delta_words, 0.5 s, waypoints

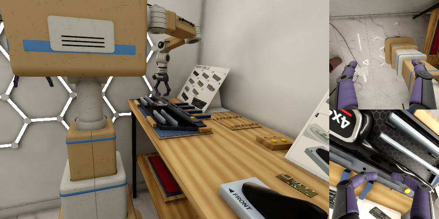R -8 252 1209, 0 100 0, -74 0 68, 28, tips 0 -23 130, 0 22 131. L -625 156 917, 0 100 0, 95 0 33, 126, tips 0 75 146, 0 -74 147. Base. Camera 328, 1 27 96, 100 -3 0

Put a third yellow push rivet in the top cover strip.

R left 1 ccw 1 open 1t500499500i500500500 L right 0 tipaway 0 B498491432
